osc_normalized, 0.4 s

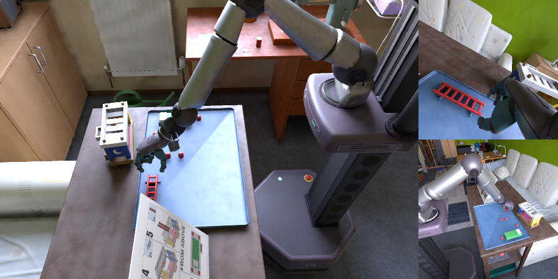R 659 129 52, 3 21 -98, 100 1 4, 32, tips 15 15 124, 15 79 125, 6 43 74, -10 40 66, -22 39 60. Base. Camera 478 681 872, -1 -63 -77, -100 2 -1

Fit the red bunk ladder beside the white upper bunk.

[0.004, 0.018, -0.123, 0.000, 0.000, 0.000, 0.55, 0.001, 0.025, 0.000, 0.000, -0.026, 0.000, 0.000, 0.000, 0.000, 0.000, 0.000, 0.000, 0.000, 0.000, 0.000, 0.000, 0.000, 0.000]
